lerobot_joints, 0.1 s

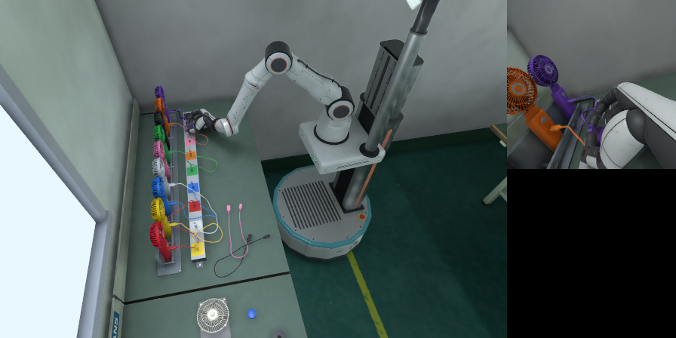R joints 14 46 109 64 -57 63, 742 -300 45, 84 -17 -51, -18 -98 4, 0, tips 24 51 153, 28 81 156, 9 64 89, -14 60 80, -31 60 72. Torso joints 480. Base. Camera 689 956 1137, -15 -62 -77, -97 25 -1
{"j1.pos": 14.4, "j2.pos": 45.6, "j3.pos": 108.7, "j4.pos": 64.2, "j5.pos": -56.8, "j6.pos": 63.3, "grip.pos": 0, "thumb_x.pos": 24.4, "thumb_y.pos": 50.7, "thumb_z.pos": 153.2, "index_x.pos": 28.0, "index_y.pos": 80.6, "index_z.pos": 156.3, "middle_x.pos": 9.5, "middle_y.pos": 64.0, "middle_z.pos": 88.9, "ring_x.pos": -14.5, "ring_y.pos": 60.4, "ring_z.pos": 79.6, "little_x.pos": -31.2, "little_y.pos": 59.7, "little_z.pos": 72.3, "t1.pos": 479.6, "forward.pos": 0.0, "left.pos": 0.0, "turn_left.pos": 0.0}

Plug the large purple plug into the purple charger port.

{"j1.pos": 14.5, "j2.pos": 46.3, "j3.pos": 108.5, "j4.pos": 63.9, "j5.pos": -57.0, "j6.pos": 63.8, "grip.pos": 0, "thumb_x.pos": 26.7, "thumb_y.pos": 71.9, "thumb_z.pos": 142.9, "index_x.pos": 29.8, "index_y.pos": 60.2, "index_z.pos": 144.3, "middle_x.pos": 9.4, "middle_y.pos": 64.0, "middle_z.pos": 88.8, "ring_x.pos": -14.8, "ring_y.pos": 60.8, "ring_z.pos": 79.1, "little_x.pos": -30.6, "little_y.pos": 59.6, "little_z.pos": 72.3, "t1.pos": 479.1, "forward.pos": 0.1, "left.pos": 0.1, "turn_left.pos": 0.0}
